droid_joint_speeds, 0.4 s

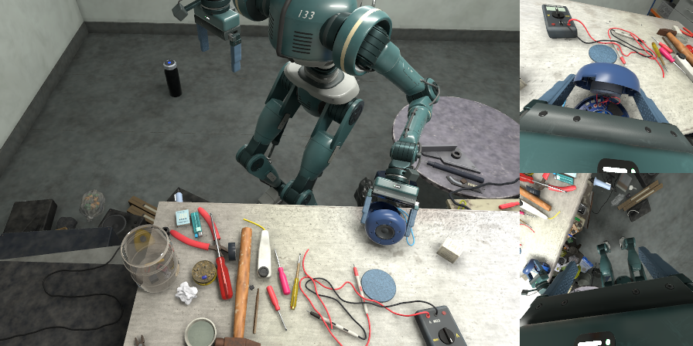R joints 129 4 -98 73 -51 97 -111, 414 39 1177, 0 0 -100, 0 -100 0, 110. L joints -48 22 45 126 32 -35 15, 293 546 851, 78 39 -48, 45 -89 1, 104. Torso joints 366. Camera 898 690 1699, -44 -46 -77, -73 69 1

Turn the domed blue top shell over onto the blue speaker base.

[0.00, 0.00, 0.00, 0.00, 0.00, 0.00, 0.00, 0.00, -0.02, -0.03, 0.00, 0.01, 0.00, 0.02, -0.01, 0.14, 0.000]
